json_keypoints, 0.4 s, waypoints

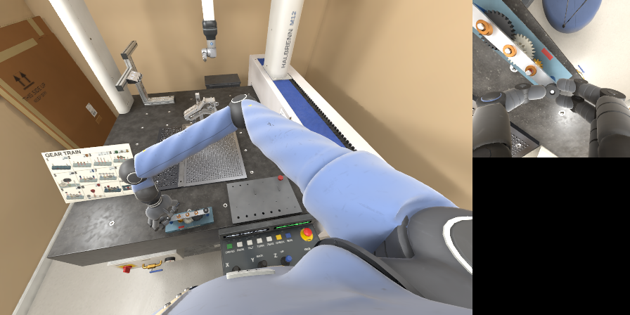R 524 205 67, 0 0 -100, -61 79 0, 16, tips 0 -21 159, 15 18 160, -15 19 159. Base. Camera 134 -24 872, 63 -19 -75, -28 -96 0
{"arm": {"points": [524.1, 204.2, 186.9, 535.5, 190.3, 66.9, 513.2, 219.1, 67.0], "thumb": [0.0, -20.6, 158.7], "index": [15.2, 18.0, 159.8], "middle": [-15.2, 18.5, 158.7]}, "base": [0.0, 0.0, 0.000]}

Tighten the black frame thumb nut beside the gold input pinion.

{"arm": {"points": [522.0, 204.5, 186.4, 535.4, 187.9, 66.4, 510.3, 222.3, 66.5], "thumb": [0.0, -23.9, 158.8], "index": [15.2, 21.1, 159.8], "middle": [-15.2, 21.5, 158.7]}}
